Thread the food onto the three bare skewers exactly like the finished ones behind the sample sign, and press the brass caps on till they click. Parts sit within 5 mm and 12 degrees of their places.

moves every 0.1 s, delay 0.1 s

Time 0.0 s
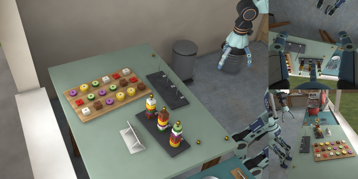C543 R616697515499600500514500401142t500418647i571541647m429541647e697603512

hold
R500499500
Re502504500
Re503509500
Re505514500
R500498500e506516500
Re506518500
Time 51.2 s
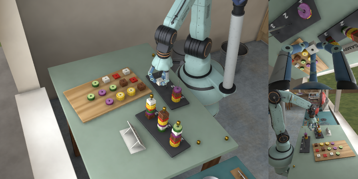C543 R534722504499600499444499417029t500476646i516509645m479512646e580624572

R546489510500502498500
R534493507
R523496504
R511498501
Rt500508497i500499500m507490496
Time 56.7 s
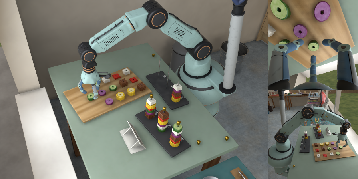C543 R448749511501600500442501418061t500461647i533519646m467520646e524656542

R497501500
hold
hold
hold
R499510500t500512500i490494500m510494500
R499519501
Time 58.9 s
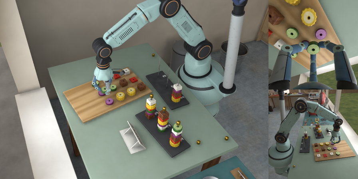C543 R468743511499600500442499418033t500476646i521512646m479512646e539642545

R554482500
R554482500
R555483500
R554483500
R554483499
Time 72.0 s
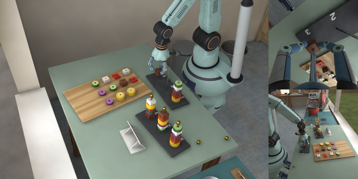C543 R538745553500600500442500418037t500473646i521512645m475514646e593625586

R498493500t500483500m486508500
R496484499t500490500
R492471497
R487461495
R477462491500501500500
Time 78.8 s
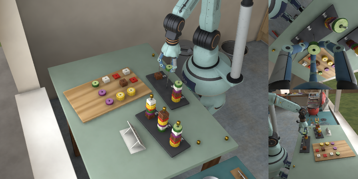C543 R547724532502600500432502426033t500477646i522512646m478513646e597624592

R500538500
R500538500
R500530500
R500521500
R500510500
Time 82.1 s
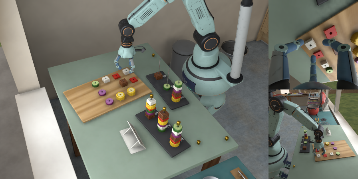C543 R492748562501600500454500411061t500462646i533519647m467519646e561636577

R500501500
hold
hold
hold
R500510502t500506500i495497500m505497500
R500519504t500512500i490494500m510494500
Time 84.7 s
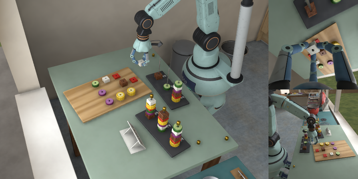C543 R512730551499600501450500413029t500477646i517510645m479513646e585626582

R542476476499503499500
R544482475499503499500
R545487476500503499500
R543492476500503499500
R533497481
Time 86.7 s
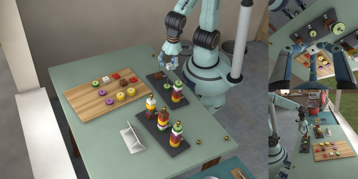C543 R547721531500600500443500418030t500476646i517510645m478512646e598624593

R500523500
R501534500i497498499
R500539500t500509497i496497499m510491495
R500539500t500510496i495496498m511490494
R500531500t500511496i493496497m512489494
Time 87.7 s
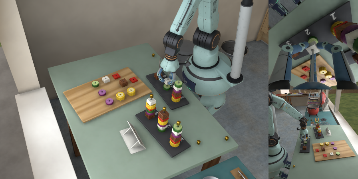C543 R548746532500600500443500418029t500477646i516510645m478512646e588626582

Ri498498499
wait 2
Rt500504499i499499500m505495498
R500499500t500501500i500501500m500500501
Rt500498500i502501500m498501500
Rt500496500i504502500m496502500
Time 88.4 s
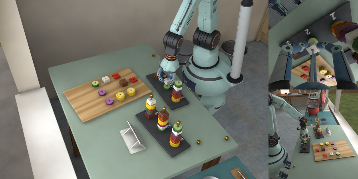C543 R548745532500600500443500418031t500476647i518510646m478513647e588626582

Rt500489499i511506500m491505499
R500498500t500484500i515508501m486508500
R500491500t500488500i513507501m491505500
R499481500t500494500i508505501
R497466499
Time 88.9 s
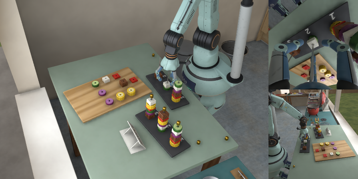C543 R547743531500600500443500418062t500460647i532518646m465520647e589625583

R493455497
R483456493500499500500
R471466489500498500500i501500500
R460489485500496499500
R452509482501495499500
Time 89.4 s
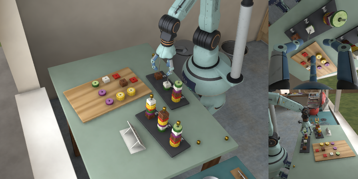C543 R538722528500600500445500417064t500460646i534520647m465520647e593625587

R449520481501495500500
R450522481500495501500
R450522482499495501500
R451522482499495501500
R451522482500495501500
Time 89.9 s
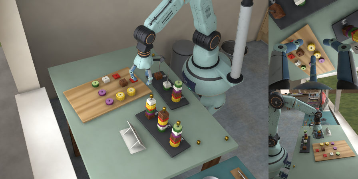C543 R511732518501600500453501412064t500460646i534520647m465520647e573632570

R450523482500495501500
R449523482499495501500
R450523482499495501500
R452523482500495502500
R454523482500495501500
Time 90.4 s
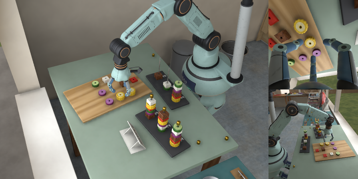C543 R484744509501600501462501408064t500460646i534520647m465520647e552649556

R465519487499497501500
R478514493
R490507496
R497503498
hold
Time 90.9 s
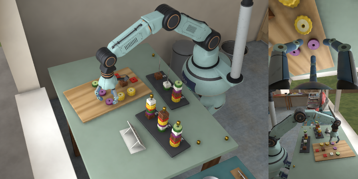C543 R471751504501600500465500406064t500460646i534520647m465520647e540664550

hold
hold
R499510500t500506500i495497500m505497500
R499518500t500512500i489494500m511494500
R499516500t500512500
R499508500t500512500i489494500m511494500
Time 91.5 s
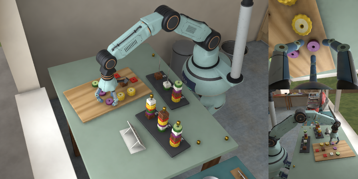C543 R471755504500600500465500406055t500465647i531518647m469518647e539665549

Rt500502500i496498499m503498499
Rt500506498i491495497m508495497
Rt500509496i487492494m513493494
Rt500511496i486492494m514492494
Rm513493495
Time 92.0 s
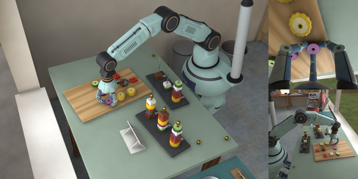C543 R470757504500600500465500406036t500474646i522513646m477513646e539666549

Ri488493495
R501498500
R501495500
R501488501
R503481503
R516475512
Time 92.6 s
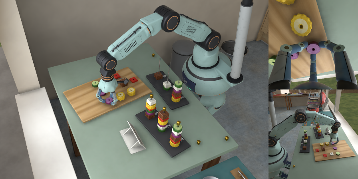C543 R471754504500600500465500406035t500475646i522513646m478513646e540665549

R530473523
R537474529
R540475531
R541476532501499499500
R542477532
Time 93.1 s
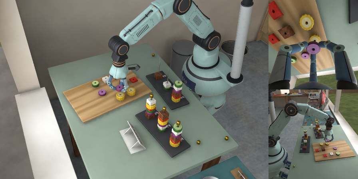C543 R486741516499600499465499406035t500475646i522513646m478513646e554646560

R542476532
R541477531
R541477532
R541477532
R541478531
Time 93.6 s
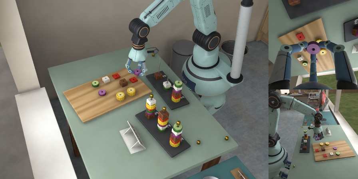C543 R507730531499600500466500406035t500475646i522513646m478513646e576630575

R542479532
R542483532
R541487532i488492495m511492495
R532492525
R521496516
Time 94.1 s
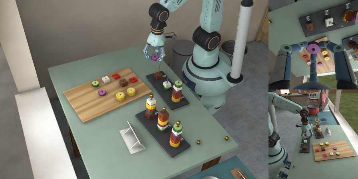C543 R532719550499600500466499406035t500475646i522513646m478513646e601624591

R509499507
hold
hold
hold
hold
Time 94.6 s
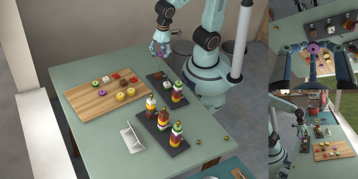C543 R537718554500600500466500406035t500475646i522512646m477512646e607624594

R500504499
R500508499
R500510499
R500511500
R501511500
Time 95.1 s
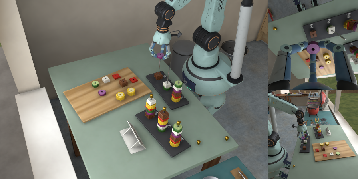C543 R537721554500600500466500406035t500475646i522512646m477512646e606624593

R500511500
R500521500
R500533500
R501538500
R501537500
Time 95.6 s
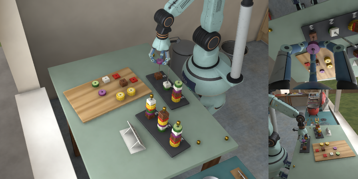C543 R537732554500600501466501406035t500475646i522512646m477512646e601624590

R501530501
R500522501
R501512501
R501503500
hold
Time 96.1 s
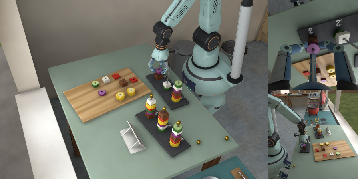C543 R537746554500600501466501406035t500475646i522512646m477512646e593625585

hold
Ri489492495m512494495
hold
hold
Rt500505498i494496498m506497498
R500499500t500499500i499500500m500499500
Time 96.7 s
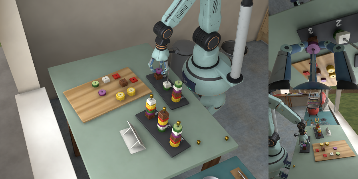C543 R537746554500600500466500406035t500475646i522513646m477513646e593625585

Rt500498500i502501500m498501500
R499498500t500496500i504502500m497502500
R497493499t500489500i510505500m491505500
R491489496500501500500t500487500i511506500m489507500
R477491489500502500500t500490500m492505500
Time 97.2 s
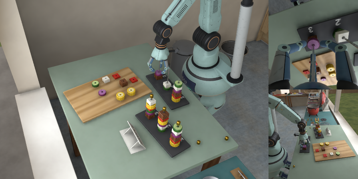C543 R536744553500600500466500406050t500467646i528516646m472516646e593625586

R462496483500503500500m496503500
R454501480500505500500
R452504479500505500500
R453505479500505501500
R452506479500505501500
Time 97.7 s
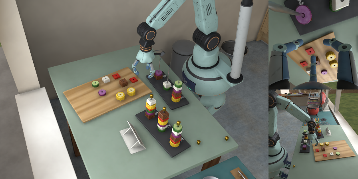C543 R515743544501600501459501409064t500460646i535520646m466520646e578629578

R451506478499505501500
R452506479499505501500
R452506479500505501500
R452506478500505501500
R453507478500505501500
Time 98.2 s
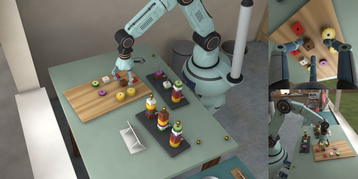C543 R488746533501600501450501413064t500460646i535520646m466520646e558640567

R453508479499505501500
R454509480499505501500
R456510481500505501500
R467508485
R480505490
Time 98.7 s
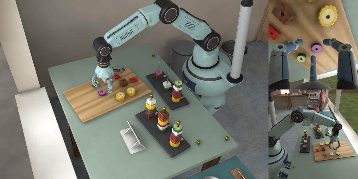C543 R464750522501600501443502418064t500460646i535520646m466520646e539660558

R491502496
hold
hold
hold
hold
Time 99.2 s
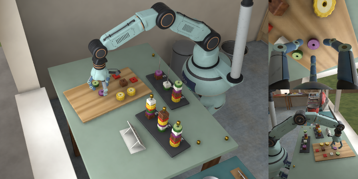C543 R460751521501600501443501418064t500460646i535520646m466520646e535666556

R500509500t500511500i490494500m510494500
R499517500
R499515500t500511500i490494500m510494500
R499507500t500508500i493496500m506496500
R500502500t500503500i496498499m504498499
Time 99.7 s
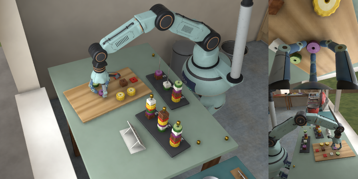C543 R460756521501600501443501418042t500471646i525514646m475514646e534667556

Rt500507498i491495497m509495497
Rt500510496i486492494m513493494
hold
Ri488493495
hold
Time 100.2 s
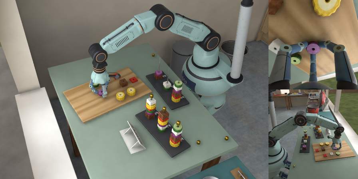C543 R460757521500600500443501418036t500474646i522513646m478512645e534668556

R500497500m511494496
R501494500
R507493501
R515492502
R527487504
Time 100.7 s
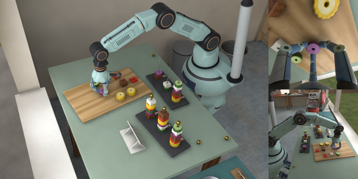C543 R462754521500600500443501418035t500474646i522513646m478512646e535666556

R537481505
R543478506
R545477507
R547477507
R546477507
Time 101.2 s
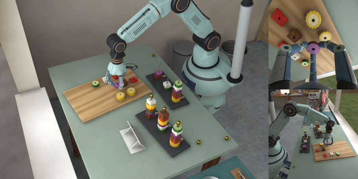C543 R483744524499600500443500418035t500474646i522513646m478512646e551647561

R546477507
R546477506
R546477506
R545477506
R546477506
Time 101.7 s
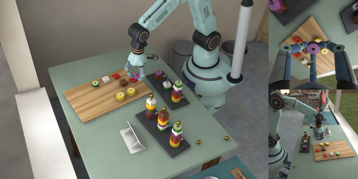C543 R509732527500600500443500418035t500474646i522513646m478512646e571633571

R546477507
R547478507
R548480507
R547484506i489492495
R544488506
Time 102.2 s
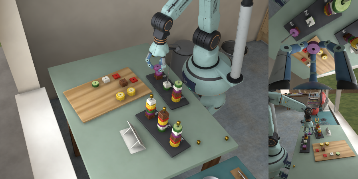C543 R534720530499600500443500418035t500474646i522513646m478512646e591625585

R534493505
R522497503
R510499501
hold
hold
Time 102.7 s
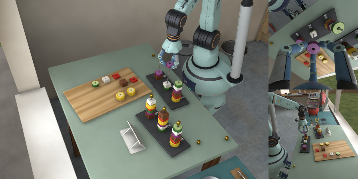C543 R547718532500600500443500418035t500474646i523512646m478513646e599624594

hold
hold
R500503499
R499507499
R499510500
R500512500
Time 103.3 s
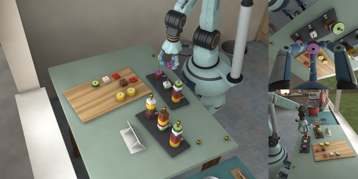C543 R547719532501600500443501418035t500474646i523512646m478513646e598624594

R501511500i488494495m510493496
R500511500
R500521500
R500533500
R500539500
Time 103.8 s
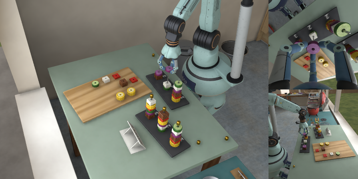C543 R547727532501600500443501418035t500474646i522513646m478512646e596624591

R501537500
R501530500i490492495m511494495
R500522500
R500511500
hold
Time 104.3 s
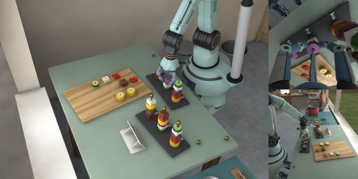C543 R547745532501600501443501418035t500474646i522513646m478512646e588626582

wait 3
Rt500504498i495496498m506497498
R500499500t500499500i499500500m501500500
Rt500498500i502501500m498501500
R500498500t500496500i503502500m496502500
R499491500t500490500i509505500m490506500
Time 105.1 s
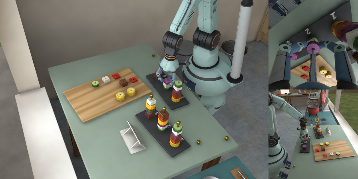C543 R547745532501600500443501418039t500472646i524513646m476513646e588626582

R495484500t500489500i510506500m490506500
R480482501t500492501i508505501
R462484502m497503501
R451493502
R446502502
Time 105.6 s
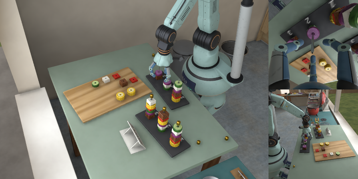C543 R536737533501600500443500418062t500461647i534519647m466519646e588626582

R445508502
R444509503
R445509502
R445509502
R445509502
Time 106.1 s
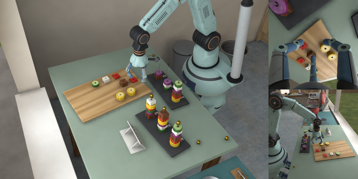C543 R506741534502600500443501418062t500461647i534519647m467520647e571632572

R446509503
R444509502
R444509502
R445509502
R444509502
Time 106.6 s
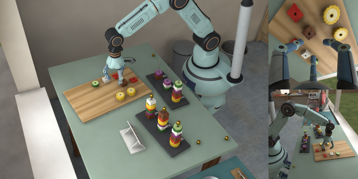C543 R479745536501600500443501418062t500461647i534519647m467520647e550646566

R445509502
R449509502
R463508501
R476506501
R488503500
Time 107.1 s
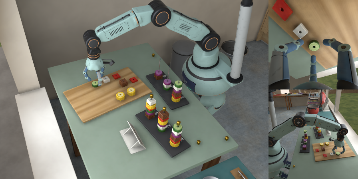C543 R451749537501600501443501418062t500461647i534519647m467520647e532666564

R496501500
hold
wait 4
R500500499
hold
hold
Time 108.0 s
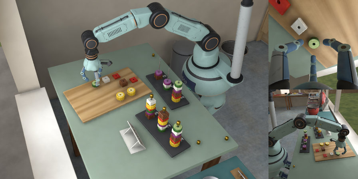C543 R449750537500600501443501418062t500461647i534519647m467520647e530669564

hold
R501510499t500512500i489494500m511493500
R501519498
R501516498t500513500i489494500m511493500
R501508499t500502499i497498499m503498499
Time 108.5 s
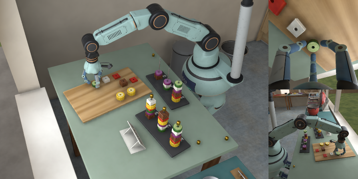C543 R449755537500600501443501418043t500471647i526515647m475514647e529671563

Rt500506498i493496497m507496497
R500501500t500509497i489493495m512493495
Rt500511497i487493495m513493495
hold
R500497500
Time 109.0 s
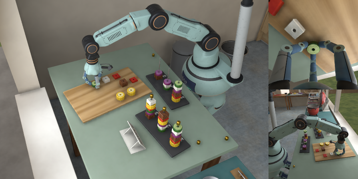C543 R449756537500600501443501418034t500475646i522513646m479512646e529671563

R500493500i488493495m512493495
R502489501
R506484502t500509496i488492495
R520478504t500510496m513493494
R534474507
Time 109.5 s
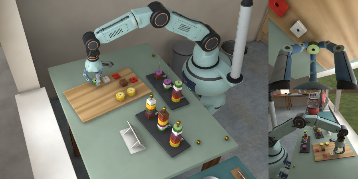C543 R452750537500600500443501418033t500476646i521513646m479512646e530668563

R543475509
R546478509
R547480509
R549480510
R549480511
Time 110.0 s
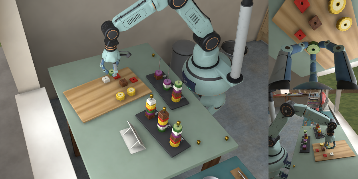C543 R476738542499600500443500418033t500476646i522512646m479512646e549646569

R549480510
R549480510
R548481510
R548481510
R549480509
